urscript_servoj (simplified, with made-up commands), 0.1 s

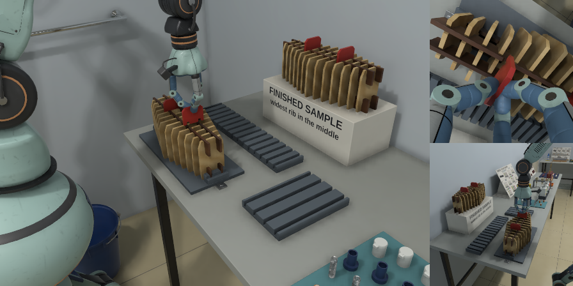R joints 9 11 123 0 38 -84, 364 -69 173, 0 -3 -100, 26 97 -3, 1, tips 0 -11 147, 5 5 145, -6 5 145. Torso joints 267. Base. Camera -194 -730 579, 59 62 -52, 70 -71 -5
servoj([0.1646, 0.1847, 2.1553, -0.0062, 0.6587, -1.4673])
rq_move(253)
set_thumb([0.000, -0.011, 0.147])
set_index([0.005, 0.005, 0.145])
set_middle([-0.006, 0.005, 0.145])
set_torso([0.267])
set_base([0.000, 0.000, 0.0000])

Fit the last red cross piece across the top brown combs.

servoj([0.1640, 0.1912, 2.1532, -0.0076, 0.6586, -1.4790])
rq_move(227)
set_thumb([0.000, 0.012, 0.133])
set_index([-0.015, -0.009, 0.128])
set_middle([0.012, -0.013, 0.128])
